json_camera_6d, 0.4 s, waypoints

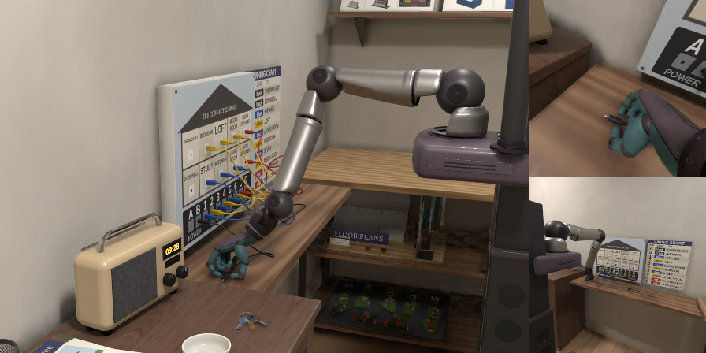R -100 266 1553, -11 98 -15, -96 -7 26, 12, tips 18 28 106, 18 66 107, 6 43 74, -10 40 66, -21 40 59. Base. Camera 624, 1 -97 -24
{"arm": {"position": [-0.100, 0.266, 1.553], "rotation": [-0.246, -0.170, -0.954, -0.963, -0.072, 0.261], "gripper": 0.012, "thumb": [0.018, 0.028, 0.106], "index": [0.018, 0.066, 0.107], "middle": [0.006, 0.043, 0.074], "ring": [-0.010, 0.040, 0.066], "little": [-0.021, 0.040, 0.059]}, "base": [0.000, 0.000, 0.000]}

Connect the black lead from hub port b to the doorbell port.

{"arm": {"position": [-0.100, 0.269, 1.554], "rotation": [-0.247, -0.171, -0.954, -0.962, -0.073, 0.262], "gripper": 0.012, "thumb": [0.018, 0.028, 0.106], "index": [0.018, 0.066, 0.107], "middle": [0.006, 0.044, 0.073], "ring": [-0.010, 0.040, 0.066], "little": [-0.021, 0.040, 0.059]}, "base": [0.000, 0.000, 0.000]}
